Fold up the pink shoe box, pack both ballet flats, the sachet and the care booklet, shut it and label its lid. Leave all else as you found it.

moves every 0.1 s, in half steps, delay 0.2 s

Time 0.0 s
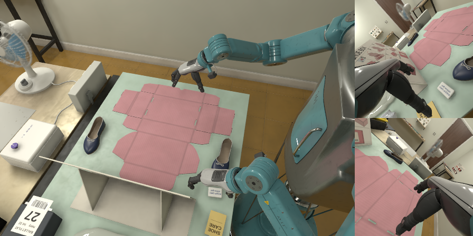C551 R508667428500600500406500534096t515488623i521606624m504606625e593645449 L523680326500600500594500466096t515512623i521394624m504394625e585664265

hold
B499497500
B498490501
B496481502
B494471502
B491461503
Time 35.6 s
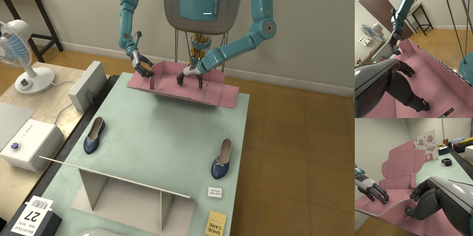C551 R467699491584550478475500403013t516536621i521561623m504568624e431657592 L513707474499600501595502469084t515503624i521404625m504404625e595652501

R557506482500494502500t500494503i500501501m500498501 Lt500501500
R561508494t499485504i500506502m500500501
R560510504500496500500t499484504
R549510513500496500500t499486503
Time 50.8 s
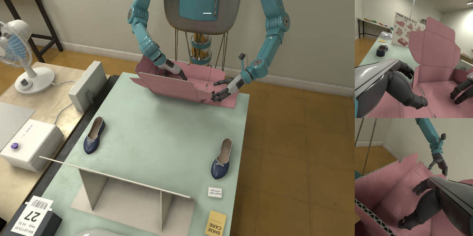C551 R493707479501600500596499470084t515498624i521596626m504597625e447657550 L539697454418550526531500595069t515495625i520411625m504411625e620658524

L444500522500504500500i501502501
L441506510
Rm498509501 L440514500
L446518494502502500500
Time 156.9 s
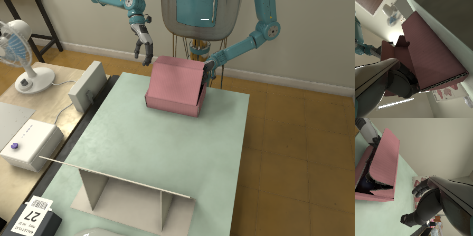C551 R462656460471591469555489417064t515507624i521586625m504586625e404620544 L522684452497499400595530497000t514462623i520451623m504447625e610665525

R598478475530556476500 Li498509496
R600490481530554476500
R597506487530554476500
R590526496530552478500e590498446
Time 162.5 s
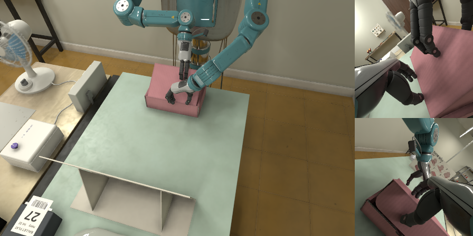C551 R506677457497599484482483403061t516506624i521582625m504583625e442632512 L500688428498600506598503482044t512482624i521424625m504423625e572625466

R496520498486500503500 Lt508501501
R498520498486500503500
R498520500486502503500 Lt508501501
R498520502486502503500 Lt509501501
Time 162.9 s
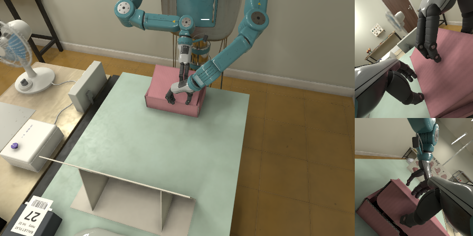C551 R506681457495597475483474405062t516505624i521581625m504583625e442635514 L500688428499600506598502482044t513482624i521423625m504423625e571625466

R498520502484500503500
R500518502484500503500
R498512500 Lt509501500
R498504498496500502500
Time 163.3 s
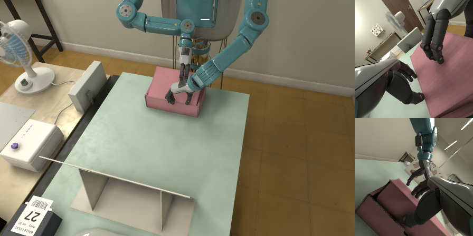C551 R506684458494593465483464408062t516505624i521581625m504583625e443638516 L500688428499600506598502481044t514482625i521423625m504423625e571625466

Lt510501500
hold
hold
R498502498510500499500t499504500i500501500m500501500
R500504500520500497500t499500500i500505500m500505500 Lt510502501
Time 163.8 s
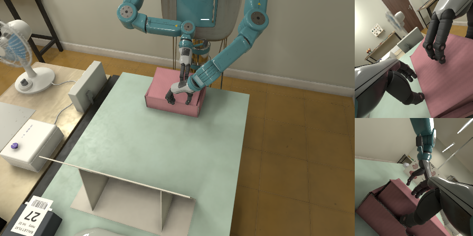C551 R506685458493593464483463409062t516505624i521582625m504583625e443639516 L500688428499600506598502481044t514482624i521423625m504423625e571625466

R500506502526500496500t499497500i500509500m500509500e499486492
R500510504528500494500t500496500i500509500m500508500
R500510502534500494500t500496500i500507500m500505500 Lt510501501
R500514500539502493500i500505500m500502500
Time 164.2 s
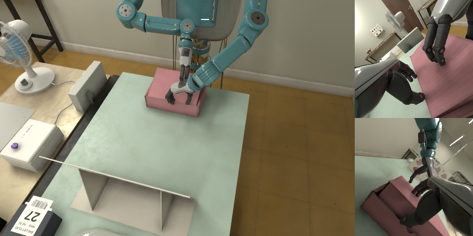C551 R507685459496598479483478404074t515503624i521591625m504592625e443636515 L500688428499600506598503481045t515483624i521423625m504423625e571625467

R500514496539502493500m500501501
R498516496532500494500i499500500
R500510498520500495500i500498500 Lt507501500
R500504500508500499500 Lt506501500
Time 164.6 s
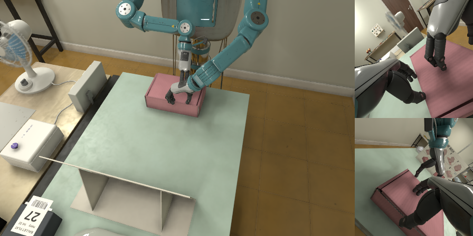C551 R507688460500600504482504402079t515500624i521595625m504594625e444635513 L500688428499600506598502481045t518483625i521423625m504423625e571625467

Lt505501500
Lt504501500
Rm500498500 L504516504502500502500
Lt503500500
Lt502500500
R498496500t500507500i500494500m500494500 L504506504t502504500i500497500m500497500
R494478502502496500500t500512500i500488500m500489500e488484495 L504490504t501504500
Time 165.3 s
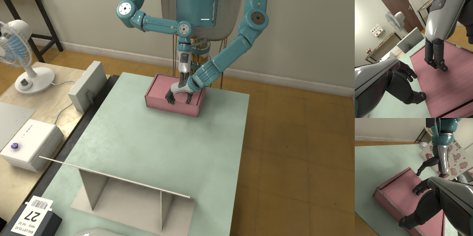C551 R507688460501600507482507402079t515500624i521593625m504595625e444635513 L500688428498600506598503481045t518483624i521423625m504423625e571625467

R484458501500486500500t500513500i500487500m500488500e468470496 L504474502t498496500i500505500m500504500
R472448504502468500500t500512500i500488500m500488500 L502464500500502502500t496495500i500505500m500506500e519480489
R452452503504448502500t500511500i500488500m500488500 L506464500498504502500t497495500i500505500m500504500
R432462497506434502500t500509500i500488500m500488500 L512464497498504502500t499496500i500504500m500504500
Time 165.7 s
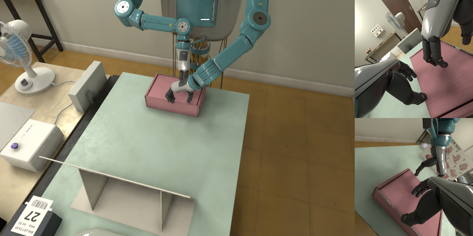C551 R505684460500600507486507401058t515511624i521582625m504585625e441632512 L500686429498600507598503481048t518485624i521423625m504422625e574625466

R420472493508426503500t500509500i500493500m500488500 L526466496498504502500t499496500i500504500m500504500
R415482488508422503500t500508500i500495500m500495500 L540474495498506502500t500496500
R413490484506422502500t500503500i500497500m500496500 L549484493498506502500t500497499i500502500m501500500
R411494482506422502500t500503500 L547490493498504502500t501489498i500507499m500503500
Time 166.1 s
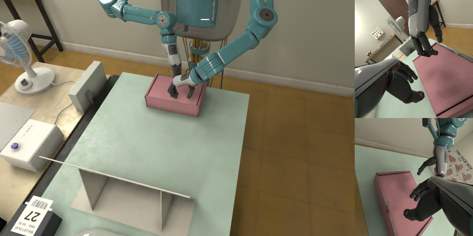C551 R493676461494599510529511405031t515523624i521568625m504570625e425622517 L503678428497600505598504478035t515479624i521429625m504429625e579621464

R411496480506422502500t500505499i500496499m500497500 L543492493498504502500t500498500i500501500m500501500
R413496478506422502500t500501500i500499500m500499500 L538494495496504500500t500493499i500504499m500503500
R418496474503428510500t500504499i500497499m500498499 L534496494496504500500t499505501i500497501m500499501
R422498473496436528500t500499500i500501500m500501500 L530496496498506500500
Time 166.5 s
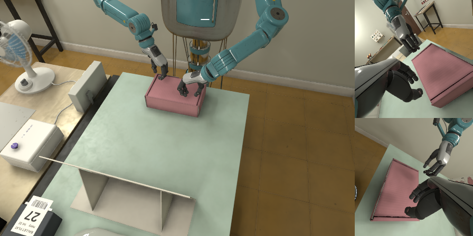C551 R474674457487599509574516435022t515528624i521565625m504565625e416614522 L512675427496600503597505475024t516471623i521434625m504431625e588621464

R428500467489444545500m500501500e520468471 L522498498m500499500
R428502463486450557500i500502501
R431502459484452561500
R433504457482454561500 L500500500
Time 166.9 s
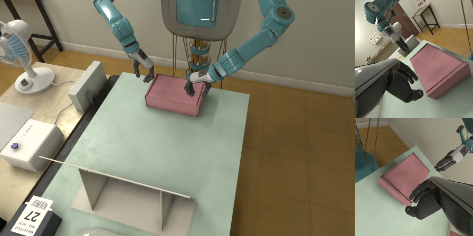C551 R457674451468595498591531474020t515529624i521564625m504565625e419611518 L519675426496600502596504472029t515475624i521431626m504431626e593620464

R433504453480454561500
R435506449482454561500
R435506449482454561500
R435508449482452561500
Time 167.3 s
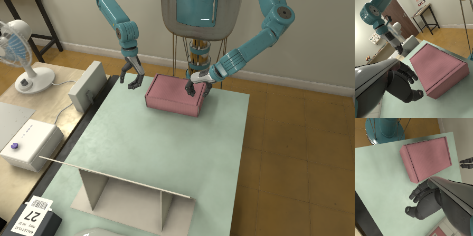C551 R439673439434567467572570498022t515528624i521565626m504566625e424606513 L519675426496600502596504472030t515476624i521431626m504431625e593620464

R437508452480452561500
R443510456480452559500e502506498
R450510463482454557500
R460508471482456555500
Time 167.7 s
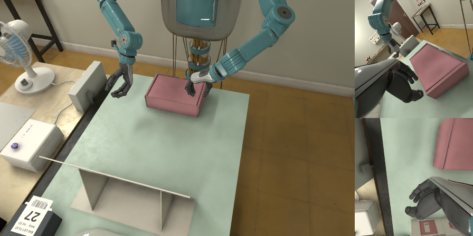C551 R427673429428535440540592506022t515528624i521565626m504566625e425607512 L519675426496600502596504472030t515476624i521431626m504431625e593620464

R473508482487466541500
R490506493493482522500
hold
R502502500
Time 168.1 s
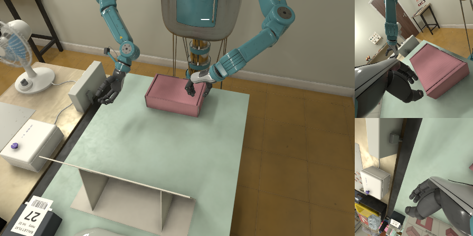C551 R419673422442502419503600501022t515528624i521565626m504566625e425609513 L519675426496600502596504472030t515476624i521431626m504431625e593620464

hold
hold
R500500502
Re496500500 Le506500496
R498498500e492504499 L500498500e508504495
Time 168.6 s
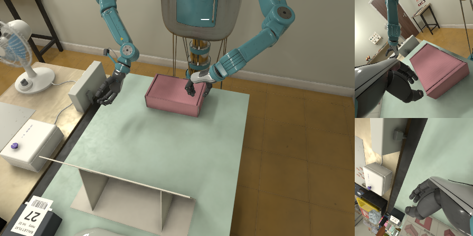C551 R419673421444500417500600500022t515528624i521565626m504566625e425610513 L519675426496600502596504472030t515476624i521431626m504431625e593620464

Re490506499 Le511510493
Re488508501 Le511514493
R502498500e486510499 Le511518493
Re484512501 Le511520491
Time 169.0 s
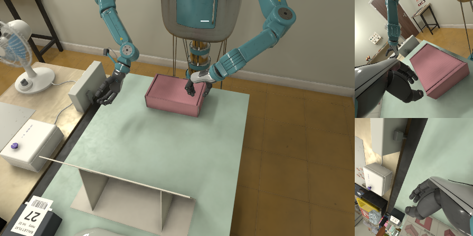C551 R418673421444500417500600500022t515528624i521565626m504566625e422611513 L519674426496600502596504472030t515476624i521431626m504431625e595622463

Re482514501 Le513522489
Re482514499 L500498500e513524489
Re482516499 L500498500500500502500e513526487
Re482518501 Le511526487
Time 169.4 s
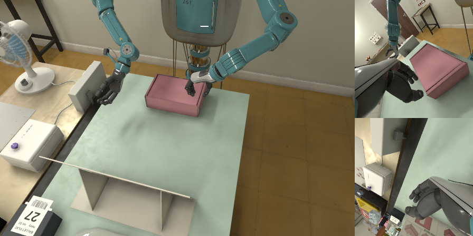C551 R419673421444500417500600500022t515528624i521565626m504566625e420613513 L519674426496600501596504472030t515476624i521431626m504431625e597625461

Re482518499 L500498500500500500500e509526487
Re482518499 Le507526486
Re484520499 Le507528486
Re484520499 L500500498e507526486
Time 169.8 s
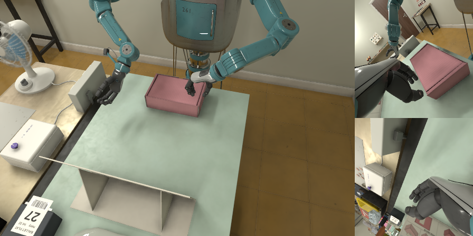C551 R419673421444500417500600500022t515528624i521565626m504566625e415617513 L519674426496600501596504472030t515476624i521431626m504431625e599632458

Re484520499 Le505526486
Re484520499 Le505526486
Re486522499 L500500500e505526486
Re486522497 L500502500e505526486
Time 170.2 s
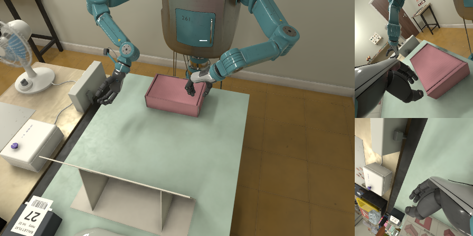C551 R419673421444500417500600500022t515528624i521565626m504566625e412621513 L519674426496600501596504472030t515476624i521431626m504431625e601638455

R500502500e488518497 Le503522488
Re492514497 L500502500e503518490
Re494512498 Le501514492
hold
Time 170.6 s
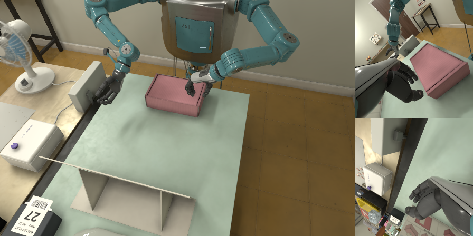C551 R419673421444500417500600500022t515528624i521565626m504566625e409625513 L519674426496600501596504472030t515476624i521431626m504431625e601642452

R498502498e498506498 Le500506496
Re498504500 L500502500
hold
hold
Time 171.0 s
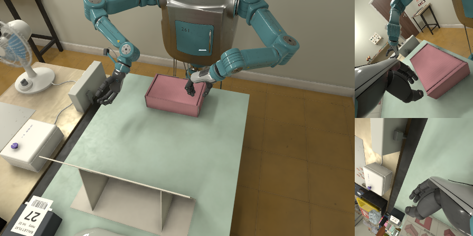C551 R419673421444500417500600500022t515528624i521565626m504566625e409626512 L519674426496600501596504472030t515476624i521431626m504431625e602643452

hold
hold
hold
B500497505
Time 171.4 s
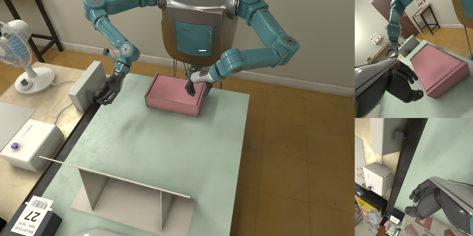C551 R419673421444500417500600500022t515528624i521565626m504566625e408626512 L519674426496600501596504472030t515476624i521431626m504431625e602644452

B501493515
B502487527
B504481538
B505476547
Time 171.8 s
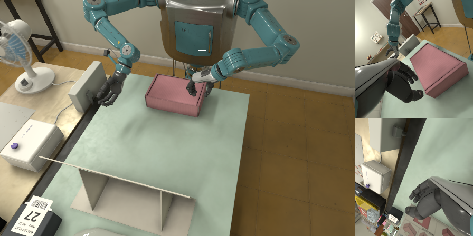C551 R421673418446500416500600500022t515528624i521565626m504566625e408627510 L521674426496600501597504475030t515476624i521431626m504431625e602644453

B506472556
B506468564
B507465570
B508463574
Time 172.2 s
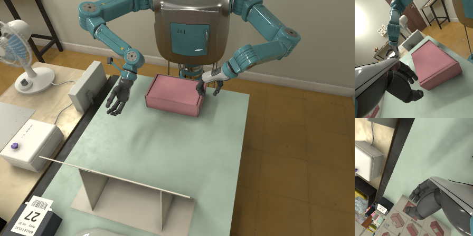C551 R436673402462500407500600500022t515528624i521565626m504566625e407627489 L533675427496600500600504492030t515476624i521431626m504431625e609644470

B508462577
B508462578
B509462577
B508463574
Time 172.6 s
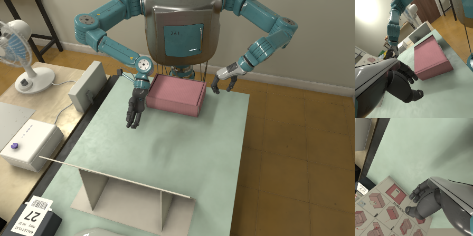C551 R459673386484500401500600500022t515528624i521565626m504566625e411627464 L548675433496600499599504515030t515476624i521431626m504431625e612644491

B507465570
R500500502 B507469564
B506473556
B505477547
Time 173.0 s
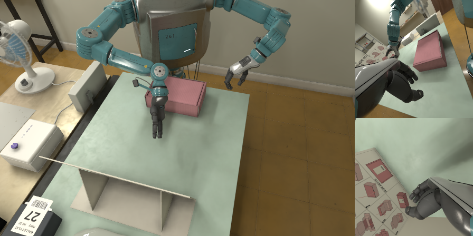C551 R481673376503500400500600500022t515528624i521565626m504566625e417627446 L559675439496600498594504534030t515476624i521431626m504431625e611644507

B503481537
B502486527
B501492515
hold
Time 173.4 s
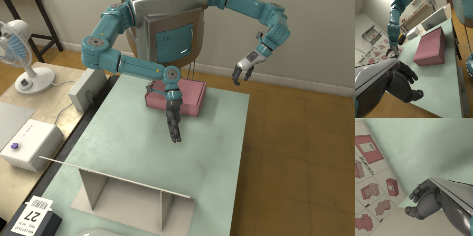C551 R497673372518500402500600500022t515528624i521565626m504566625e427627430 L566675445496600498588504547030t515476624i521431626m504431625e607644522

hold
L500500500
hold
hold
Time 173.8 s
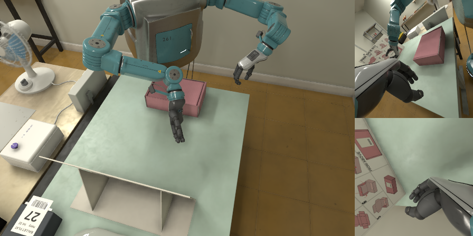C551 R499673372518500402500600500022t515528624i521565626m504566625e427627429 L567675446496600498588504548030t515476624i521431626m504431625e607644522

R458502503500508500500
R413504506500516500500
R381506508500518500500
R369506507500518500500
R363508507500520500500
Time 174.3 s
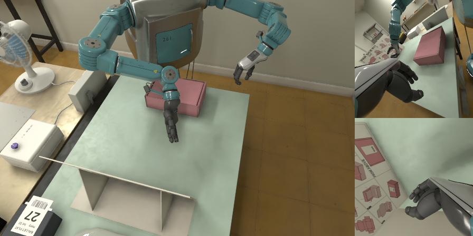C551 R490674372513500401500600500022t515528624i521565626m504566625e421627430 L567675446496600498588504548030t515476624i521431626m504431625e607644522

R363508509500520500500e401504541
R365506507500520500500
R365506505500520500500
R363508503500520500500
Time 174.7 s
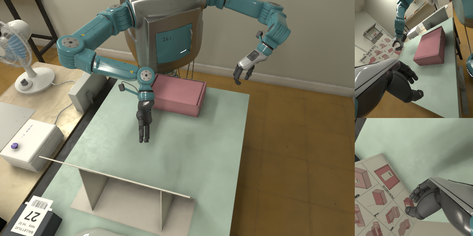C551 R458675374499500400500600500022t515528624i521565626m504566625e395629439 L566675446496600498588504548030t515476624i521431626m504431625e607644522

R363508503500520500500
R366510499500520500500
R366510491500518500500
R367512477500514500500
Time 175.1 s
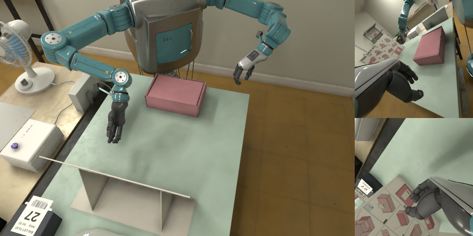C551 R433677375486500401500600500022t515528624i521565626m504566625e381632449 L566675446496600498588504548030t515476624i521431626m504431625e607644522

R372516459500510500500
R395520431
R420522404500502502500
R451522392e540486443
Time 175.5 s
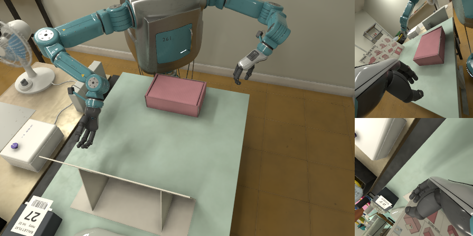C551 R402680369476500403500600500022t515528624i521565626m504566625e370636463 L566675446496600498588504548030t515476624i521431626m504431625e607644522

R473520400
R489510431
R498508468
R503502490
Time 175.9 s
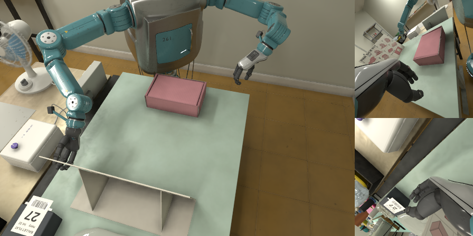C551 R392684348475500403500600500022t515528624i521565626m504566625e379634452 L567675446496600498588504548030t515476624i521431626m504431625e607644522

R502500496
hold
hold
hold
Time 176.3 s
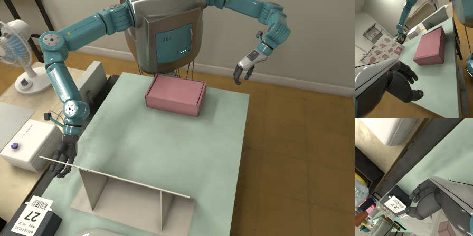C551 R392685346475500403500600500022t515528624i521565626m504566625e380634451 L567675446496600498588504548030t515476624i521431626m504431625e607644522

R492518477
R481536451
R476540434
R479530430
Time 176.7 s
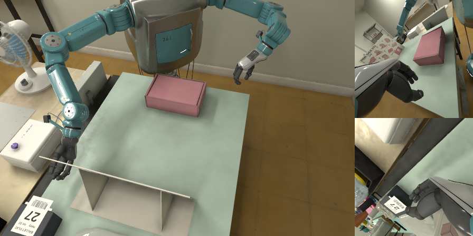C551 R390688341475500403500600500022t515528624i521565626m504566625e384634447 L566675446496600498588504548030t515476624i521431626m504431625e607644522

R482516439
R487506451
R490502465
R494500478
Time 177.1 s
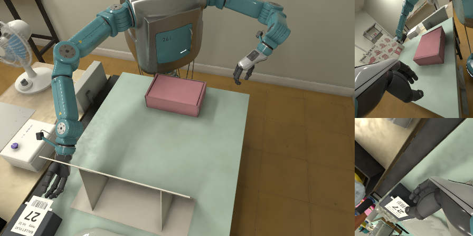C551 R386692328475500403500600500022t515528624i521565626m504566625e396638438 L567675446496600498588504548030t515476624i521431626m504431625e607644522

hold
hold
hold
Rt500504501i500494500m500496501
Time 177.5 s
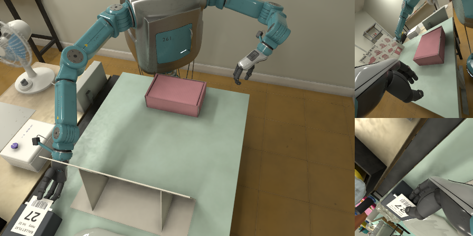C551 R386692325475500403500600500022t515528624i521565626m504566625e400640436 L566675446496600498588504548030t515476624i521431626m504431625e607644522

hold
Rt500505500i500494500m500495500
Rt500506500i500494500m500494500
Rt500506500i500494500m500494500
Rt500505500i500493500m500494500
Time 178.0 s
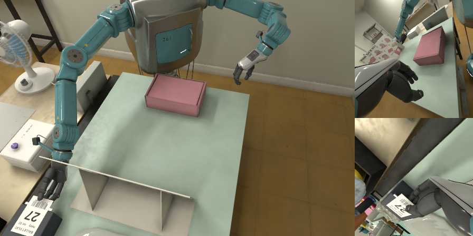C551 R386692325475500403500600500010t515534625i521558626m504560626e400640436 L566675446496600498588504548030t515476624i521431626m504431625e607644522

Rt500506499i500494499m500494499
Rt500506499i500496499m500495499
Rt500506498i499494498m500498499
Rt502516494i498488495m500496498
